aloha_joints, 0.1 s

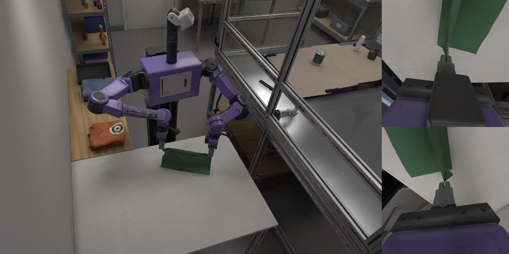R joints 110 53 59 136 50 91 -2, 377 -177 132, 17 -11 -98, 84 -51 20, 2. L joints 57 27 120 99 -84 -118 -23, 525 66 131, 17 -10 -98, -83 51 -20, 2. Torso joints 757. Base. Camera 1357 -528 1329, -63 34 -70, 41 91 7
[0.986, 0.472, 2.099, 1.725, -1.460, -2.063, -0.402, 0.02, 1.913, 0.927, 1.037, 2.371, 0.873, 1.585, -0.040, 0.02, 0.757, 0.000, 0.000, 0.000]

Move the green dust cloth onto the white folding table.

[0.915, 0.553, 2.103, 1.833, -1.503, -2.024, -0.408, 0.00, 1.862, 0.875, 1.022, 2.426, 0.791, 1.582, 0.096, 0.00, 0.757, 0.000, 0.000, 0.000]
